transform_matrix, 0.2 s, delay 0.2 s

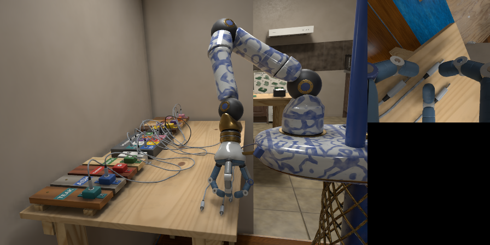R 301 356 34, 0 54 -84, 87 42 27, 30, tips 0 -23 132, 20 12 133, -20 11 133. Base. Camera 248 988 395, 25 -94 -23, -97 -24 -6
matrix: -0.499 0.867 0.001 0.301 0.729 0.419 0.541 0.356 0.468 0.270 -0.841 0.034; gripper: 0.030; thumb: 0.000 -0.023 0.132; index: 0.020 0.012 0.133; middle: -0.020 0.011 0.133
base: 0.000 0.000 0.000

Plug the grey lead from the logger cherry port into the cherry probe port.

matrix: -0.495 0.869 -0.007 0.316 0.728 0.419 0.543 0.362 0.475 0.264 -0.840 0.018; gripper: 0.005; thumb: 0.000 -0.015 0.129; index: 0.010 0.006 0.127; middle: -0.010 0.006 0.127
